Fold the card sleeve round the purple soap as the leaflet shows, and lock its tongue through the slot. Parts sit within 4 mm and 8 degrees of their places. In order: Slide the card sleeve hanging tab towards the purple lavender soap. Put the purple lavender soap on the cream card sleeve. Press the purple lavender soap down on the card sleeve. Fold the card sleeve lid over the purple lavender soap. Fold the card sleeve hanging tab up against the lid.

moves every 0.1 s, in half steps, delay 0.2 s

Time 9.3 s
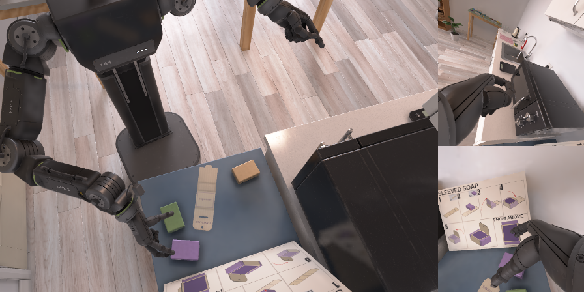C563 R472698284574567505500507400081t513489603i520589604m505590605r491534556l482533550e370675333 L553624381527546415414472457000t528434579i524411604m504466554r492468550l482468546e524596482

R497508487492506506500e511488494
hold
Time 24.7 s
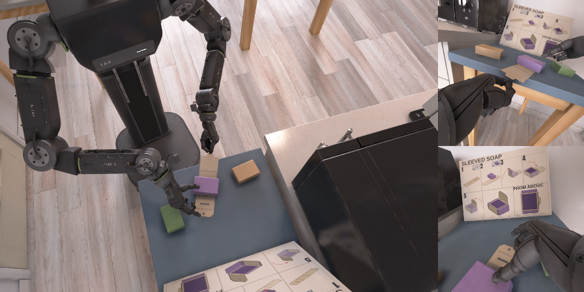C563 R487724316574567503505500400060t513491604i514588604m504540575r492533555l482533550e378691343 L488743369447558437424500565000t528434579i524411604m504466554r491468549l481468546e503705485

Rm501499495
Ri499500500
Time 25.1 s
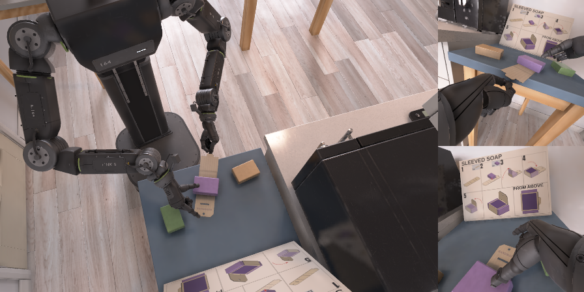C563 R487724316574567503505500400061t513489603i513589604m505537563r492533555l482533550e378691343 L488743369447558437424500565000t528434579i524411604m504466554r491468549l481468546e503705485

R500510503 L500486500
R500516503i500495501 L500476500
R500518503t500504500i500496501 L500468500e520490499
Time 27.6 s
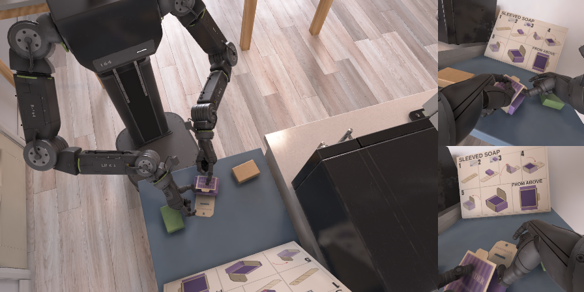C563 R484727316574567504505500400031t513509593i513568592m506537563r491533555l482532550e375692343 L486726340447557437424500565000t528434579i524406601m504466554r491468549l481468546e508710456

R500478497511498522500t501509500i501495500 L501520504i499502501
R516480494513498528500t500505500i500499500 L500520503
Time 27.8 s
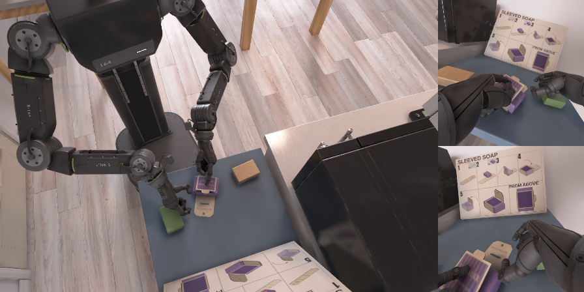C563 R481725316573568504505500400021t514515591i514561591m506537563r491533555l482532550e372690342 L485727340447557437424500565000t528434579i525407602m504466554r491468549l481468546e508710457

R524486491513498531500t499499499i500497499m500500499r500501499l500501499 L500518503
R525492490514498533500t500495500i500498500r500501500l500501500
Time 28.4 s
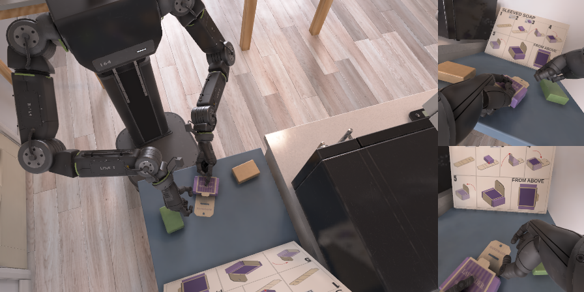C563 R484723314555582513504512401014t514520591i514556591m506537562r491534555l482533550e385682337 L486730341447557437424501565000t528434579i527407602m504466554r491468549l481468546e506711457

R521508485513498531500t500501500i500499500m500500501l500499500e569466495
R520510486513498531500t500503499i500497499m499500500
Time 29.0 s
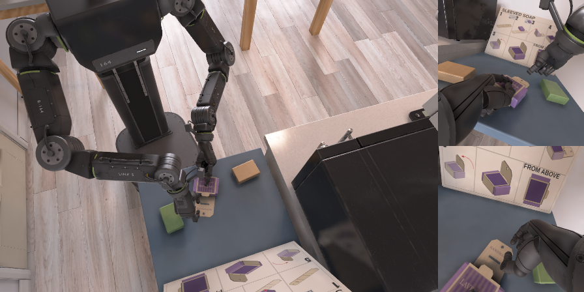C563 R489726310532592523501524403009t515524590i515554591m505537562r491534555l482532550e401675336 L486730341447557437424501565000t528434579i527408601m504466554r491468549l481468546e506711457

R511526485509500524500e571468519 Li493503501
R510534487504500515500
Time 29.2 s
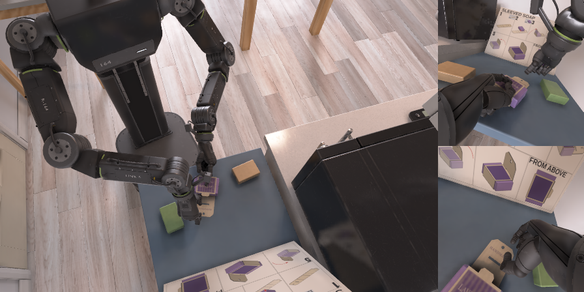C563 R490728309524593527498528404011t515523591i515556591m505537562r491534555l482533550e407671337 L486730341447557437424501565000t528434579i526407601m504466554r491468549l481468546e506711457

R507536489 Li493503501
R503534495 Li493502501
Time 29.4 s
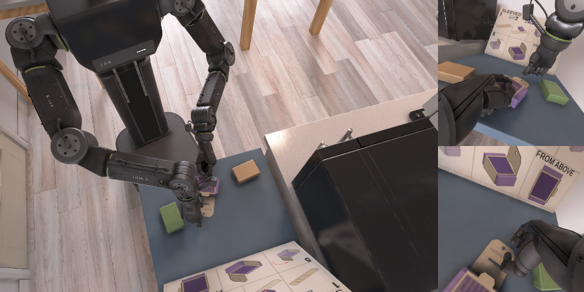C563 R491730308518594530496531405011t515523591i515556591m505537562r491534555l482533550e412669339 L486730341447557437424501565000t528434579i526408601m504466554r491468549l481468546e506711457

R499526498 Li492502501
R498516501
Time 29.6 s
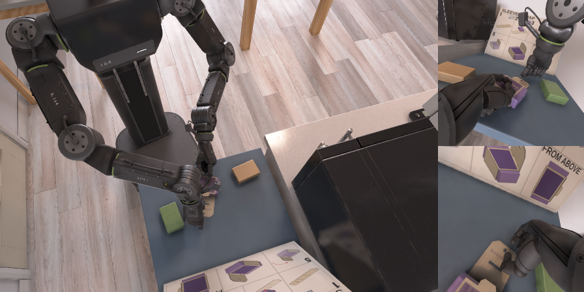C563 R492733307516594530496531405011t515523591i515556591m505537562r491534555l482533550e415670340 L486730341447557437424501565000t528434579i526408601m504466554r491468549l481468546e506711457

Li493504502
Ri499501501 Li493504502
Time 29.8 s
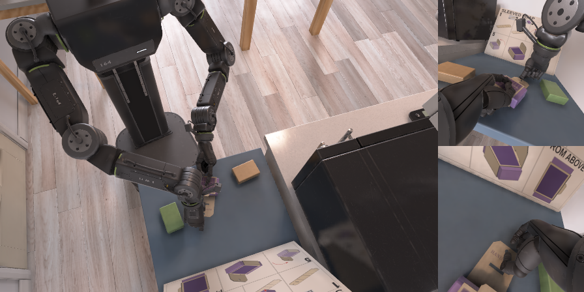C563 R492735307516594530496531405011t515523591i515555591m505537562r491534555l482533550e415671341 L485730341447557437424501565000t528434579i525407601m504466554r491468549l481468546e506711457

hold
hold
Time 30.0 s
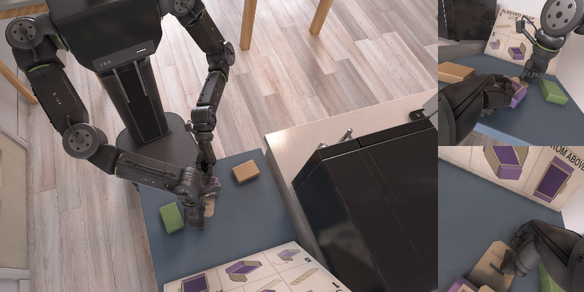C563 R492735307516594529496530405010t515523591i515555591m505537562r491534555l482533550e415671341 L485730341447557437424502565000t528434579i525407602m504466554r491468549l481468546e506711457

R498506507
R499504514i499501502
R500506518
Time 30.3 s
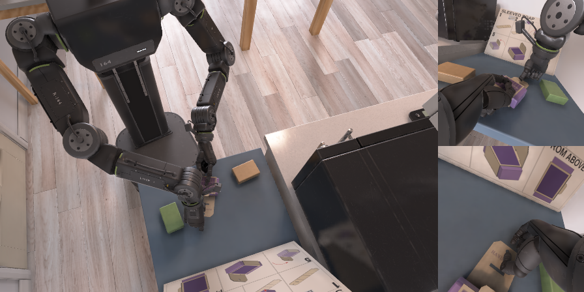C563 R492735307516594529496530405011t515523591i515555591m505537562r491534555l482533550e415671341 L486730341447556437424502565000t528434579i525408602m504466554r491468549l481468546e506711457

R499506521
Li492503501
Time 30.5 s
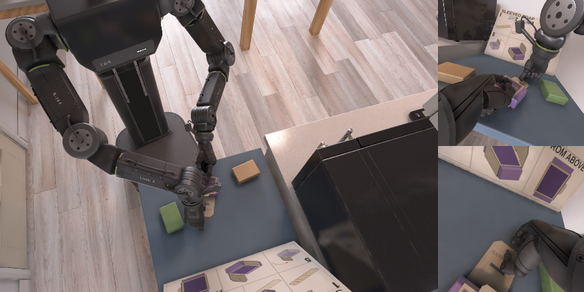C563 R492735308516594528496529405011t515523591i514557592m505537562r491534555l482533550e415671341 L486730341447556437424502565000t528434579i525408602m504466554r491468549l481468546e506711457

R499506511
R499500508
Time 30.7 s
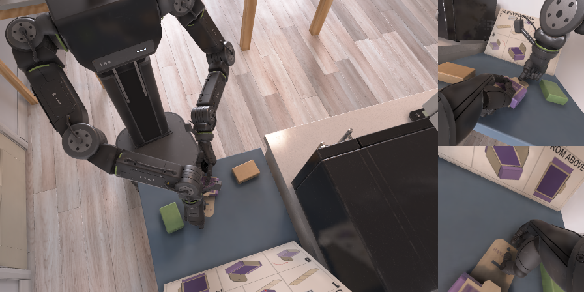C563 R492735309516595528496529404011t515523591i514556592m505537562r491534555l482533550e414671341 L486730341447556436424502565000t528434579i525408602m504466554r491468549l481468546e506711457

R499492508i500499501
R499482508510500500500i500498500
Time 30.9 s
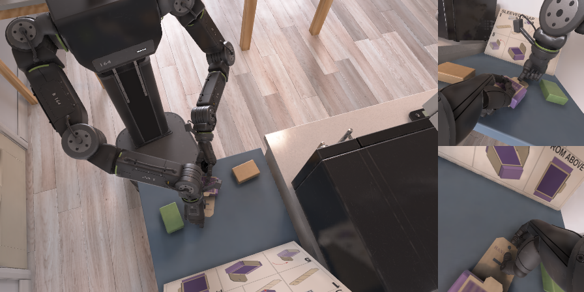C563 R492735309516595528496529404011t515523591i514557592m505537562r491534555l482533550e414671341 L485730341447556436424502565000t528434579i524407602m504466554r491468549l481468546e506711457

R498474507519498498500
R498466507527496496500
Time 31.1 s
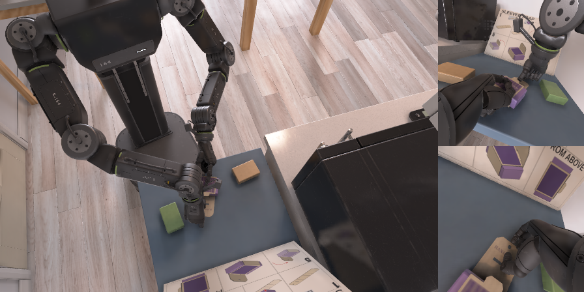C563 R492735310516594529496530405012t515523591i514558593m505537562r491534555l482533550e414671340 L486730341447556436424502565000t528434579i524408602m504466554r491468549l481468546e506711458

R499464508532494492500i501495498m501500501e497480490 Li493502500
R499466511534494490500i501494498e495476488
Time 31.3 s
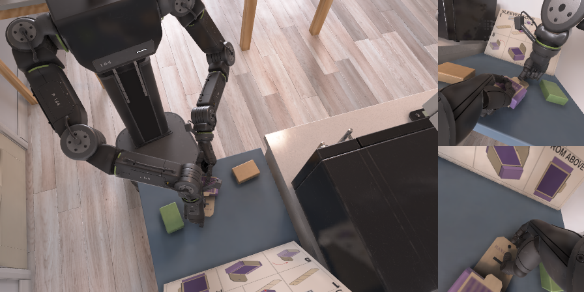C563 R492732310517593534496535406013t515523591i514559593m505537562r491534555l482533550e414670340 L486730341447556436424502565000t528434579i524408602m504466554r491468549l481468546e506711458

R500466513531494487500e490480488 Li493503500
R498468517528494484500i501494498 L500506503
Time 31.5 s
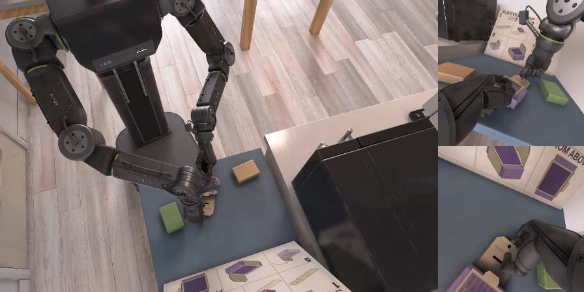C563 R492730311518589542499543410012t515523591i514559593m505537562r491534555l482533550e413668339 L486730341447556436424502565000t528434579i524408602m504466554r491468549l481468546e506711458

R498470520522496482500
R499478521515496480500i500496499
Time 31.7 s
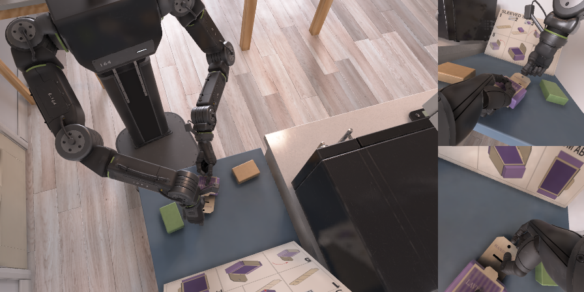C563 R492727311520585549501550414011t515523591i514556591m506537563r491534555l482533550e412667338 L486730341448556436424502565000t528434579i524407601m504466554r491468549l481468546e506711458

R499484521508498481500 Li494503501
R499490524503498482500i500500501
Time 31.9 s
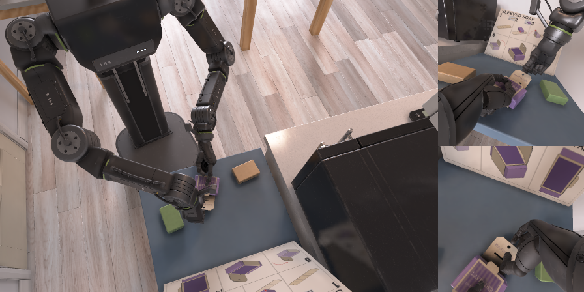C563 R492724313524580555505555417010t515523591i515553590m506537563r491534555l482533550e409667336 L486730341447556436424502565000t528434579i524407601m504466554r491468549l481468546e506711458

R500492526500500484500i499501502
R500494528496502485500i499503503 Li494503502
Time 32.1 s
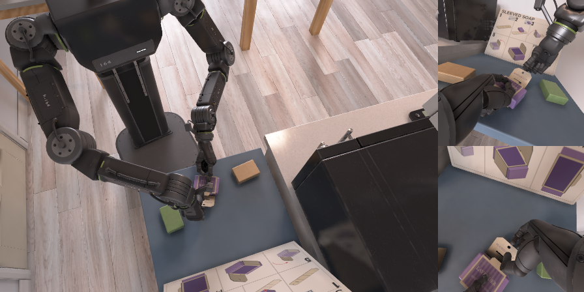C563 R492723314527578556509556418009t515523591i515552589m506537563r491534555l482533550e406668335 L486730341447556436424502565000t528434579i524407601m504466554r491468549l481468546e506711458

R501496533493502488500
R501498536490504490500i499505504 Li494505502
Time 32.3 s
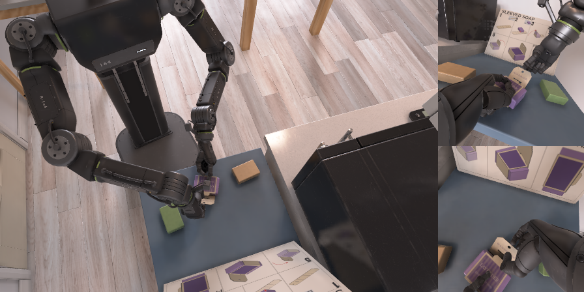C563 R493722316531577556511555417008t515523591i515551589m506537563r491534555l482533550e403669335 L486730341447556436424502565000t528434579i524407601m504466554r491468549l481468546e506711458

R502500537489504493500i498507505 L501506502i494504502
R501500538489504496500i498508506
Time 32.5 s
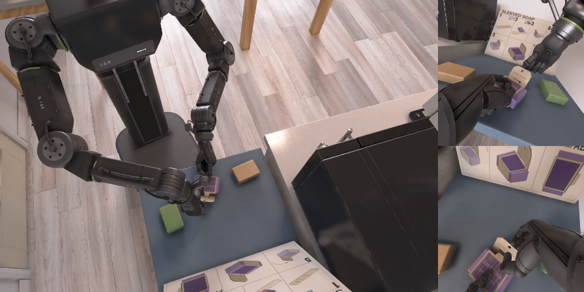C563 R493721318534577553512552416008t515523591i516550588m506537563r491534555l482533550e401670334 L486730341448556436424502565000t528434579i524407602m504466554r491468549l481468546e506711458

R501502538490504498500i497510507
R502502537493504501500i497511507 Li494505501
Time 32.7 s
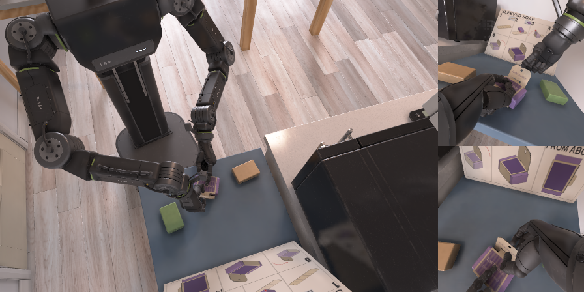C563 R493720320536579550512549414008t515523591i516550588m506537563r491534555l482533550e399670334 L486730341447556436424502565000t528434579i524407602m504466554r491468549l481468546e506711458

R504494530494504499500i499503501 Li494506501
R502496524i501497498 Li494505501
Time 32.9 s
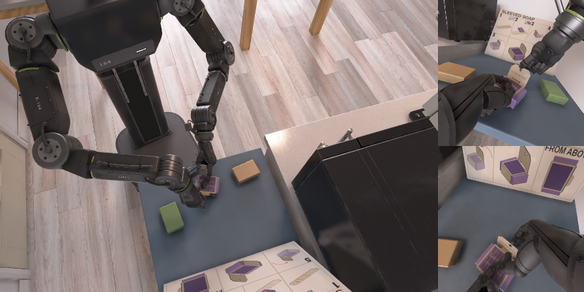C563 R493721323537580547511547412012t515523591i514558594m506537562r491534555l482533550e399671334 L486730341447556436424502565000t528434579i524407602m504466554r491468549l481468546e506711458

R500498518497500500500i501496497m499500500 Li494504501
hold
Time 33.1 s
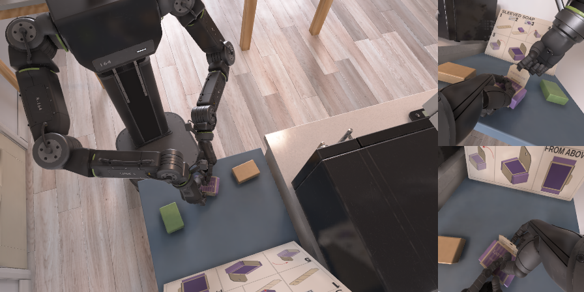C563 R494720326537581546510545411013t515523591i514560594m506537562r491534555l482533550e399671334 L486730341447556436424502565000t528434579i524408602m504466554r491468549l481468546e506711458

hold
Ri500498499
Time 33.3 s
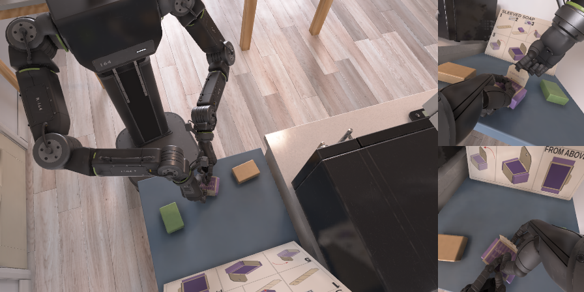C563 R494720327537581545510545411012t515523591i514557592m505537562r491534555l482533550e399671334 L486730341447556436424502565000t528434579i524408602m504466554r491468549l481468546e506711458

hold
hold
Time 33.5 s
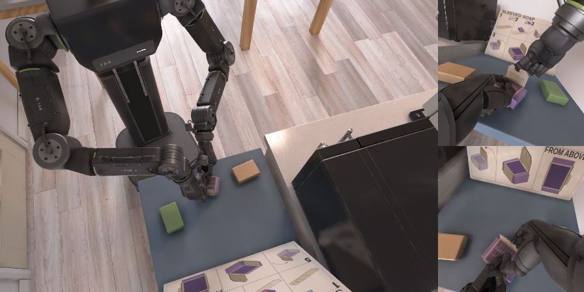C563 R494720327537581545510545411011t515523591i514557592m505537562r491534555l482533550e399671334 L486730341447556436424502565000t528434579i524408602m504466554r491468549l481468546e506711458

R499494496e505490496
R500486490i501497499m501500501 L498504501
R497468484 L498496501
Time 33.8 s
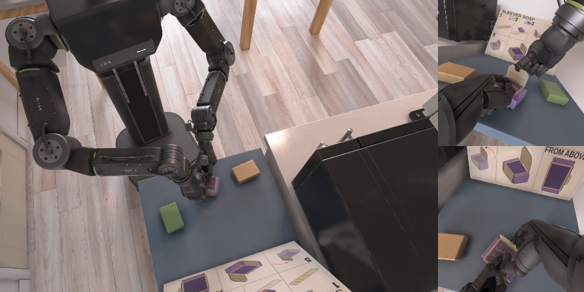C563 R494720327537581545510545411011t515523591i514557592m505537562r491534555l482533550e399671334 L486730341447556436424502565000t528434579i524408602m504466554r491468549l481468546e506711458

R496452483499502498500t499496499i499503500 L499486506
R486448486492508491500t499491499i499510500 L502478522
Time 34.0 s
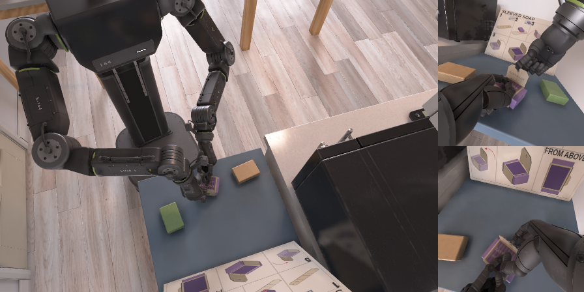C563 R494718326537581545511545411010t515523591i515555591m505537563r491534555l482533550e399669333 L486730341447557436424502565000t528434579i524408602m504466554r491468549l481468546e506711458

R477450491485514481500t498488501i498515501m500500499 L506470542i496503501
R461462496477518475500t499484507i499517507 L508464563501502502500
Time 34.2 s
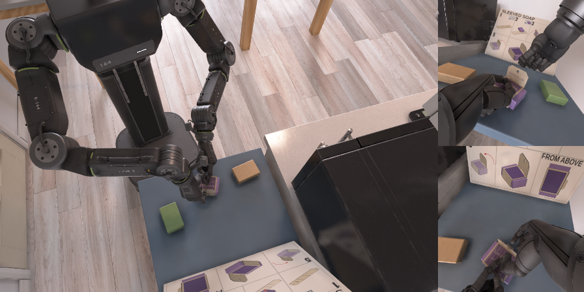C563 R493714324539581544510544411016t514519590i514559591m506537563r491534555l482533550e398668332 L486729342447557437424501565000t528434579i520410603m504466554r491468549l481468546e507710458

R450472500474520472500t499485512i499514513 L511460576i504497499
R444482502476520471500t500488510 L512460581500504500500i505497499e542456569
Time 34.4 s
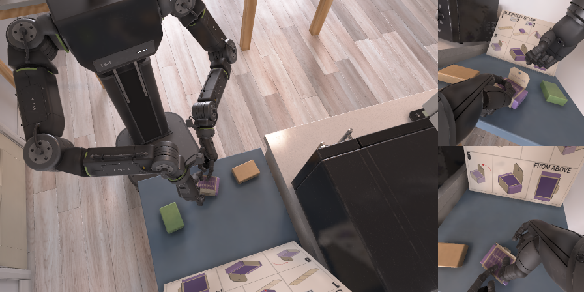C563 R491711323546581537508538408031t513510593i513570594m506537562r491534555l482533550e393668331 L487726346447557437424500565000t528434579i518411603m504466554r491468549l481468546e509709462

R443490503476522471500i500504505 L511462576i505497499
R441496504476522471500t500498502 L511466566
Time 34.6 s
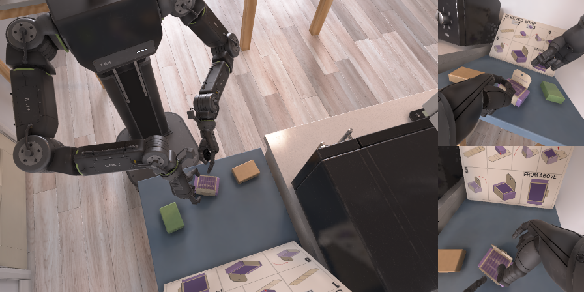C563 R487709323554579528505530405045t513500602i512579603m506537562r491534555l482533550e386669331 L488723353447557438424500565000t528434579i522409602m504466554r491468549l481468546e512706468

R441500504475522469500t500499501i500501500e426530511 L508472553500502500500
R441502504475520469500 L504482536
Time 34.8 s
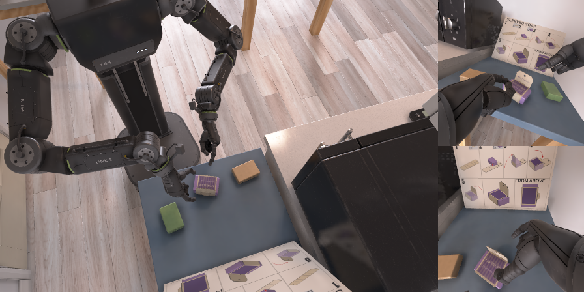C563 R483708323562576519502523403047t513498603i512580605m506537562r491534555l482533550e380672331 L489720358446557438425500566000t528434579i524408602m504466554r491468549l481468546e515702474

R445504506477518472500
R460504505483514480500
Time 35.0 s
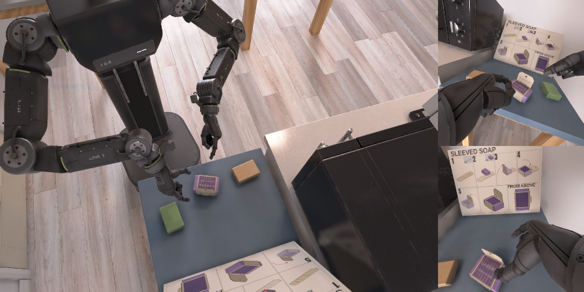C563 R478708323569572510497516401048t513498604i512580604m506537562r491534555l482533550e374674332 L490718362446557438425500566000t528434579i524408602m504466554r491468549l481468546e516700477

hold
hold
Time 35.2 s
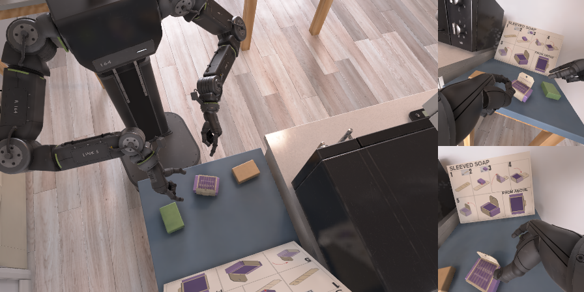C563 R474708323574567503494511401048t513498604i512581604m506537562r491534555l482533550e369676334 L490718363446557438425500566000t528434579i524408602m504466554r491468549l481468546e517699478

hold
hold
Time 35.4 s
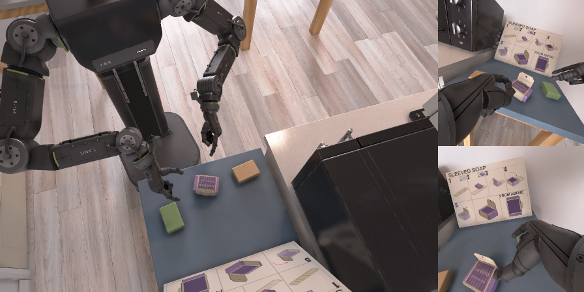C563 R474708323575566501493509401048t513498604i512581604m506537562r491534555l482533550e368677334 L490718363446557438425500566000t528434579i524408602m504466554r491468549l481468546e517699478

hold
hold
